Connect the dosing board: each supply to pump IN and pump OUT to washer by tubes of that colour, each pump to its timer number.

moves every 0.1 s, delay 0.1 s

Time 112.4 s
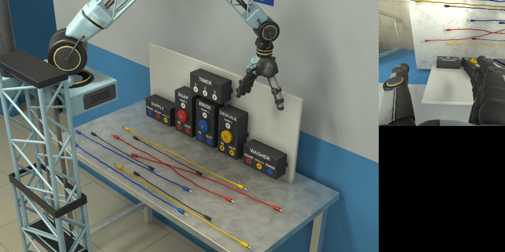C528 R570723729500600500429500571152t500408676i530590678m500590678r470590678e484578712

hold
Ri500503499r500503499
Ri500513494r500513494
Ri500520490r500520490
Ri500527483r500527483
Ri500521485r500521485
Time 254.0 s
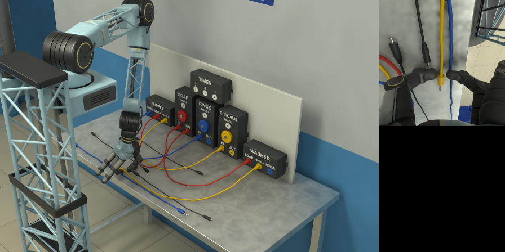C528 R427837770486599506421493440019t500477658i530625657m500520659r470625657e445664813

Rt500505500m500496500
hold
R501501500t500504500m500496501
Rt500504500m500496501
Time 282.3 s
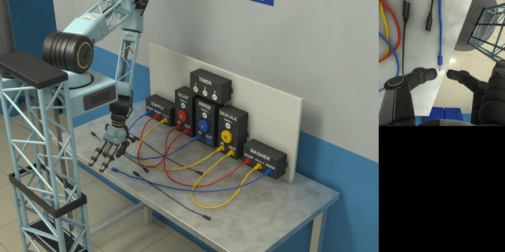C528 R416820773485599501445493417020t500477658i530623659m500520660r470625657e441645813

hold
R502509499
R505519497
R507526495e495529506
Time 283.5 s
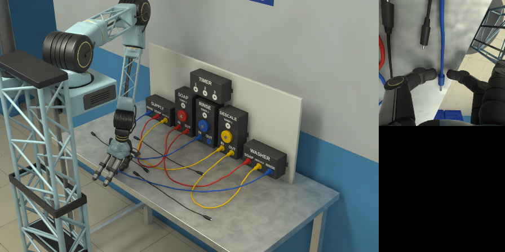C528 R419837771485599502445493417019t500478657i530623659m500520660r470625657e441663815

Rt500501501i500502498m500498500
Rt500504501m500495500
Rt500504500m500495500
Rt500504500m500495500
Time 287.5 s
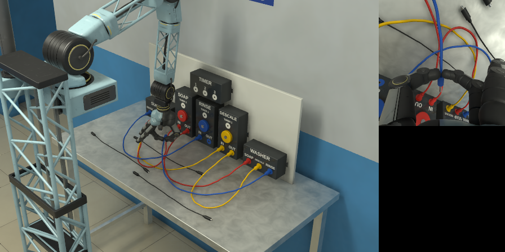C528 R474813801500599513402498521001t500485658i530615665m500510661r470616664e477629786

R553508486500529498500
R549510480500528498500m500492496
R543510482499523499500t500505497m500492495r500502498
R535508489499517499500
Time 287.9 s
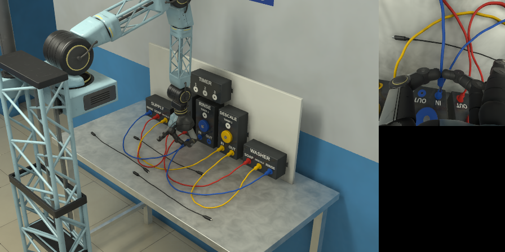C528 R496816795507599510419500559001t500485658i530619662m500510661r470618663e486632778

R527506502500510499500t500506497m500490495r500502499
R520505511t500504498m500494497r500498502
R511503510r500498501
Rr500501499
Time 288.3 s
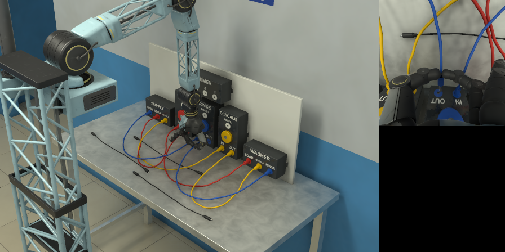C528 R507819796508599509427500569001t500485658i530620662m500510661r470617664e489636776

hold
hold
R500500500
hold
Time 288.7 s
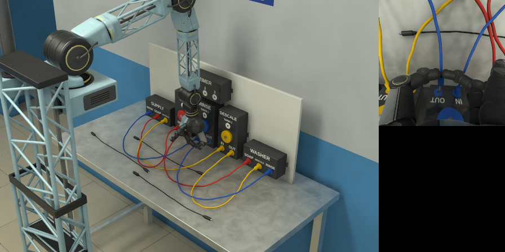C528 R507819797509599509427500568001t500485658i530620662m500510661r470617663e488636777

R500500500
hold
R501500500499500500500
R508502501498498502500
R514504503497496503500
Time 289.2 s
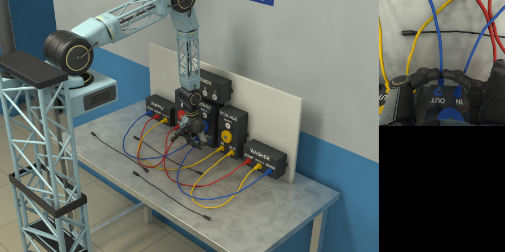C528 R508819797508599508426500568001t500485658i530620662m500510661r470618663e488637777

R514506504
R509506506499499501500
R505506507
R505505507
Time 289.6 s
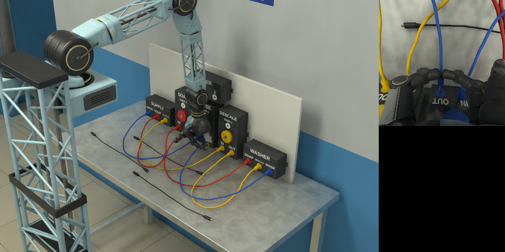C528 R512821799505600506425500566001t500485658i530620662m500510661r470617663e489639777

R504504505
R503501503
R501499502501500499500m500492496
R500498502502500498500t500505497m500492495r500502498
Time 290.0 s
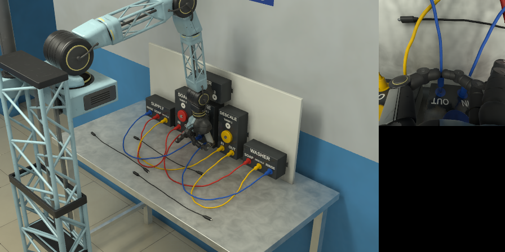C528 R514822801506600506425500566001t500485658i530620662m500510661r470617663e489641778

R499497502503500497500
R498497503503500497500t500506496m500490494r500502498
Rt500505497i500499500m500492495
Rt500504498m500494497
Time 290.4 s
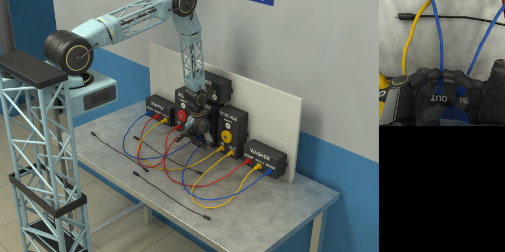C528 R513822802509599510425501566001t500485658i530619662m500510661r470615665e489640777

hold
Ri500499501r500506495
R501499501
R503498503504499497500
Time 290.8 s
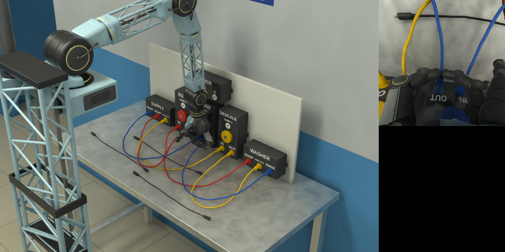C528 R513822802509599510425501566001t500485658i530618663m500510661r470616664e489640777

R505498505507499494500r500504497
R508497507510499492500e514501482
R510496510510499491500e516502479
R509497509508499493500m500493496e512502484
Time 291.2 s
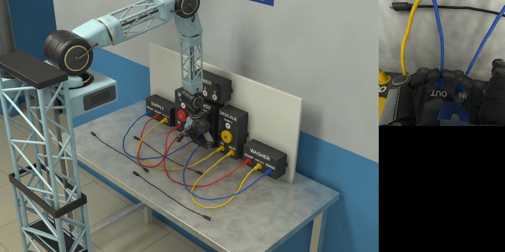C528 R515821803518596521424500565001t500485658i530617663m500510661r470619662e494641771

R511497511505499495500e506501492
R514497514t500505497i500499501m500492495e502501498
R516497517m500491495e499501502
R516496517t500506497i500498501m500490494r500499500e498501503
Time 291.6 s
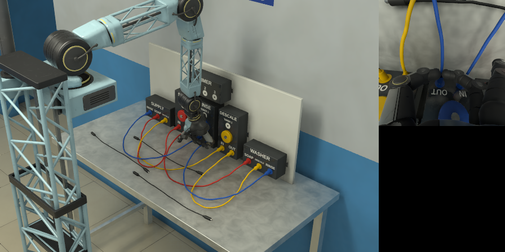C528 R516821804521595524424500565001t500485658i530617664m500510661r470620661e495642769

R511497512501499499500i500499500m500489494r500499501e499499501
Ri500499500m500488493r500499501
Rt500507497i500499501r500496503
Rt500507496i500498502m500487492r500499501
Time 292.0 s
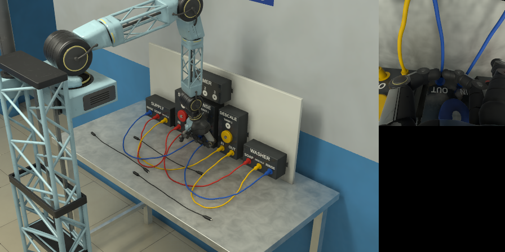C528 R517821805521595524424500565001t500486658i530615665m500510661r470618663e495642770

hold
R509497509t500508496i500498501m500486492r500499500
R505497506t500504497i500502498m500491494r500500499
R502497503t500497499i500508494m500502497r500505496
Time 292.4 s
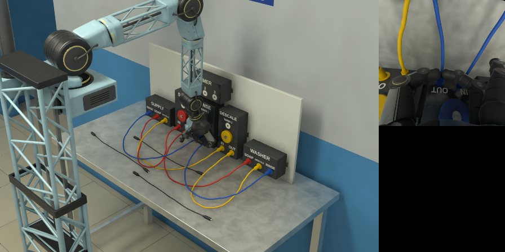C528 R517821805522594525424500565001t500485658i530613666m500510661r470616664e495642769

R501498502t500493501i500511491m500509499r500509493
R501499500t500492501i500509493m500511500
R501501500t500492501
R501501499m500503500
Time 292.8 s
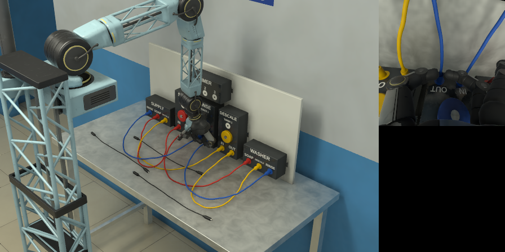C528 R517821805522594526424501565017t500479658i530625657m500520660r470624657e496642769

R497496496t500498500
R494488492t500501500
R490483488t500501500
R487483485
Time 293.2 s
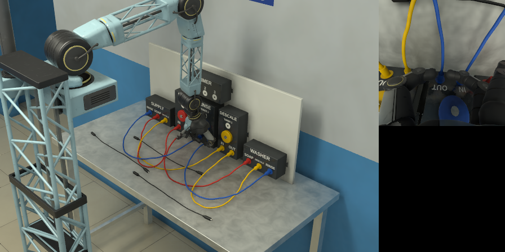C528 R515817802522594526424501565019t500477658i530625657m500520660r470624657e495637768

R487487485
R490490489
R494494493
hold
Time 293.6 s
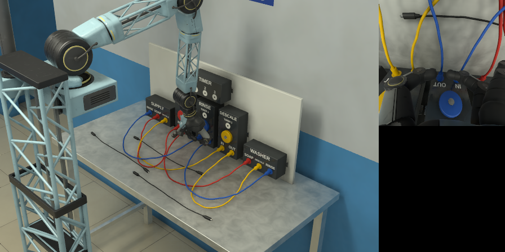C528 R511812798522594526424501565019t500477658i530625657m500520660r470624657e495633766

hold
hold
R500499500500505500500
R500497500500511500500
R499496501500516500500
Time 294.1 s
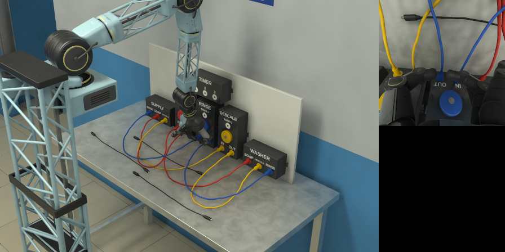C528 R511812797523594525425500567019t500477658i530625657m500520660r470624657e495632766

R499495499500520500500t500501500m500499500e486496517
R500496486499522501500t500502499i500499501m500497499r500499500e493495507
R502498470499521502500t500501500i500499500m500499500r500500499e503496494
R503500454500517503500t500502499i500499501m500497499r500499500
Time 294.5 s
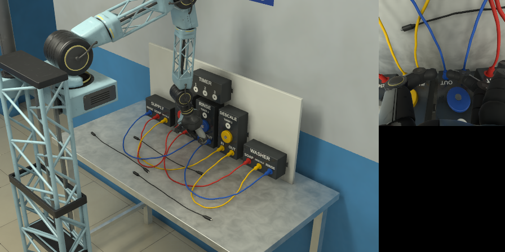C528 R511810794528594517450500586017t500478658i530625657m500519659r470623658e492630770

R503502444500514503500t500500501i500502498m500501500r500502499
R504503439500513503500m500501501
R503503439500513504500i500503498
R503503439500514504500e525502449
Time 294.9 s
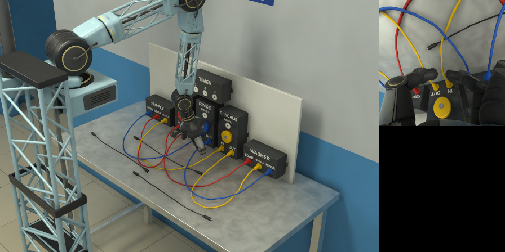C528 R512811770527596511470498595017t500479658i530623658m500519660r470625656e502630753

R504502439500515503500i500501499e523502446
R503502439501517503500e520502446
R503502440501518504500e517501444
R503502440501519504500
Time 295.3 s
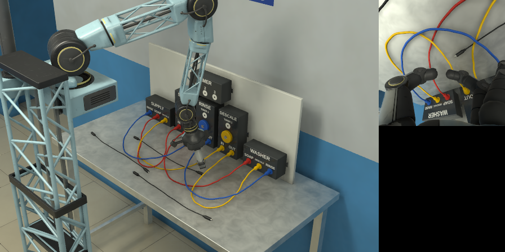C528 R514812744524597506493496600017t500478658i530625657m500519660r470625657e511631729

R503501439501521503500
R503500439502522503500
R503500440502523503500
R504500439502524503500e501499438
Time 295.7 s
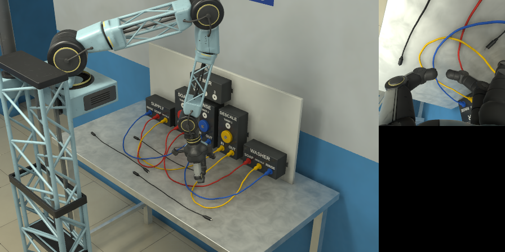C528 R515813718521598501524494597017t500478658i530625657m500519660r470625657e515631704

R504501440502524503500e498499439
R503503444502522503500e496501444
R502506451501519503500e496504454
R502515469501512502500e500514472
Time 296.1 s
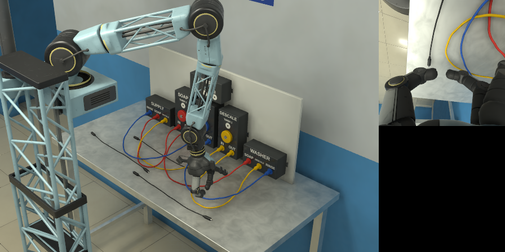C528 R517814693516599498555493583017t500478658i530625657m500519660r470625657e514631680

R501521488500505501500e503522487
R500515499e503516498
R499505501e502504503
hold
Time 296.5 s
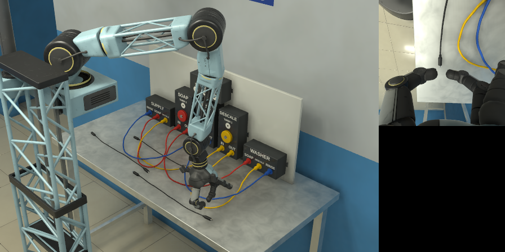C528 R517820688514599497561493579017t500478658i530625657m500519660r470625657e515637677

hold
hold
hold
hold
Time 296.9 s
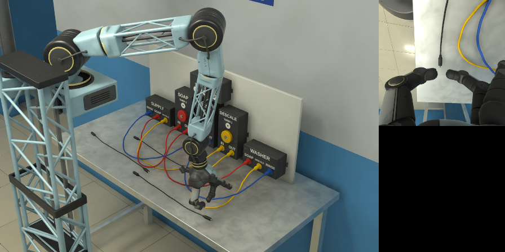C528 R517820688514599497561493579017t500478658i530625657m500519660r470625657e515637677

R499510502
R498521503
R496528504500499499500
R496527503
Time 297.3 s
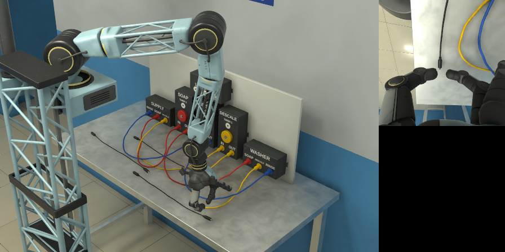C528 R517824688514599497561494579017t500478658i530625657m500519660r470625657e516641678

R497523502
R498518501
R500515501
R500514500e501513497
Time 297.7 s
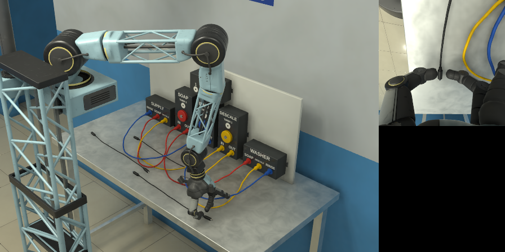C528 R516834689515599497560493580017t500478658i530625657m500519660r470625657e517652677

R500508500e500509496
hold
Rt500503501m500496500
Rt500504501m500495500
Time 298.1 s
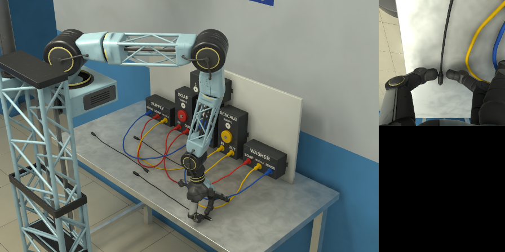C528 R516837689515599497560493579016t500479657i530625657m500519660r470625657e517655677

Rm500495500
Rt500503501m500495500
Rt500503501m500495500
Rt500503501m500495500
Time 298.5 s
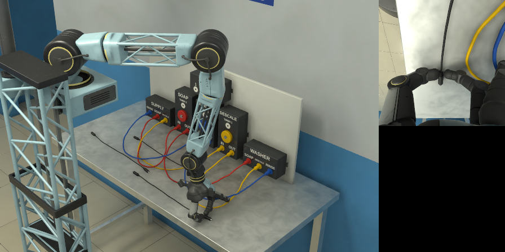C528 R516837689515599497560493579007t500483657i530625657m500514660r470625657e517655677

Rt500498501m500498500
Rt500507496i500497502m500487492r500498502
Rt500515490i500494505m500475482r500494505
Rt500521486i500493506m500468474r500492507
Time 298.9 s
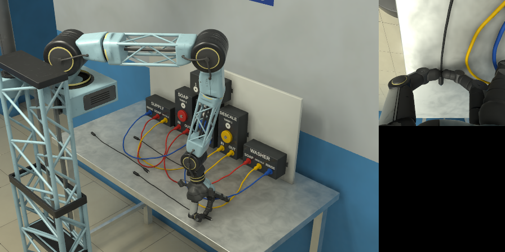C528 R516837689515599497560493579001t500485657i530623658m500509659r470624658e517655677

R500496500i500492506m500470476r500492506
R500485500t500518489i500492506m500472479r500492506
R500477500i500492506r500492506
R500475500t500515491i500492505m500475483r500492505
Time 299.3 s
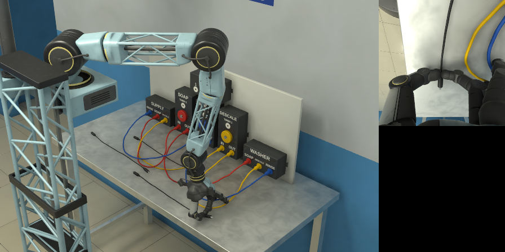C528 R516834689516599497560493579000t500487657i530614665m500508659r470614666e517650677

R500482500t500512493i500492505m500480487r500492505
R500491500t500510495i500492505m500484490r500492505
Ri500492505r500492505
Ri500492505r500493504
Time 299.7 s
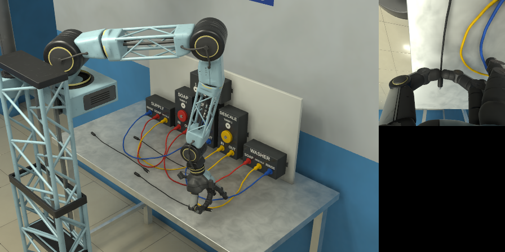C528 R516827689516599497560493580000t500486657i530604672m500508660r470604672e516645677

hold
hold
R500491500500495500500
R500480500500489500500i500501499m500483490
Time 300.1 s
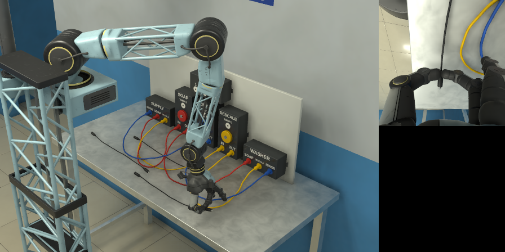C528 R516827689515599497560493580000t500486658i530598676m500508660r470599675e516644678

R500466500500482500500t500511493m500482488e492465498
R498457501500479500500t500513492i500500499m500479486e489456500
R498448502500480500500t500515490i500498500m500476482e485446504
R496442504500484501500t500518488i500497501m500471478e480440507
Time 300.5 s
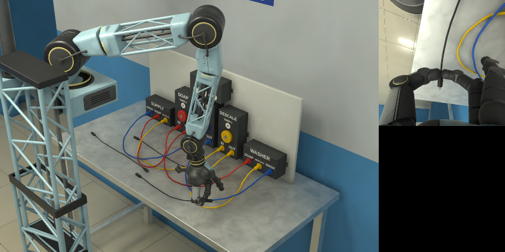C528 R515812690516599501537493593000t500486658i530598675m500508660r470599675e512626678

R495441506499489501500t500520486m500469475e477439511
R494442507499492501500t500521485i500498501m500467473
R494443507499494502500t500522485
R494443507500494502500
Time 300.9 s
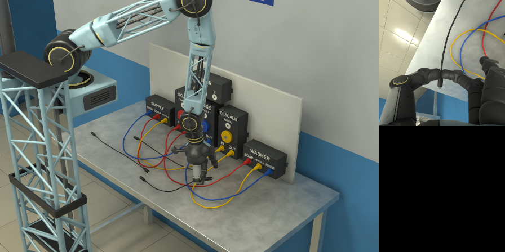C528 R513787692515599503521494598000t500487658i530595676m500508660r470599675e501601683

R494443508500494502500
R494444507499495502500
R494445508499494503500
R491445512500493504500
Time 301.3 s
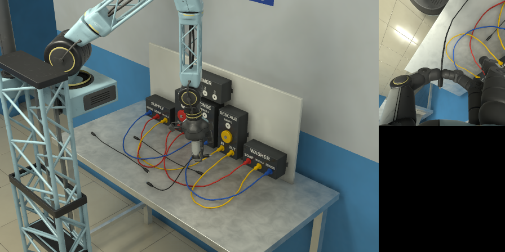C528 R510763695513599503513495599000t500487658i530595676m500508661r470599675e484578690

R488446513500492504500
R483449516499489504500
R480454520499487504500
R476461523500486504500e454471515
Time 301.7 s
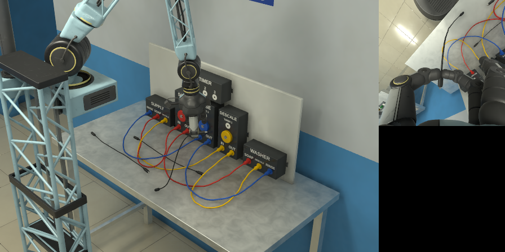C528 R504741701507600503499497600000t500487658i530595676m500508661r470599675e463560696

R473466525500485503500e457475513
R471470527500483503500
R471475531499482504500
R476485538499480504500
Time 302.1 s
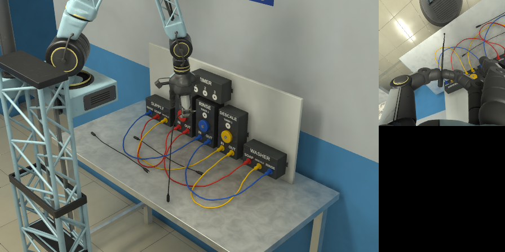C528 R492727712503600504476497597000t500487658i530595676m500508661r470599675e445551701

R485496544499479503500
R501515546500482501500
R516532545500486500500
R527542541501490500500
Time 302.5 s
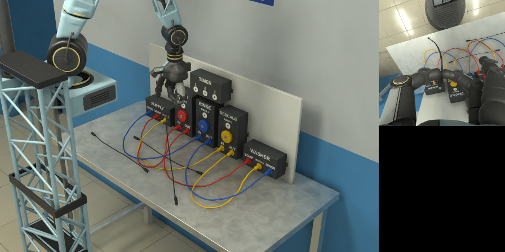C528 R487727727500600502452498588000t500487658i530595676m500509661r470599675e446551707

R531544537501493498500
R530544533502493497500
R529544533502493496500
R531545533502493496500
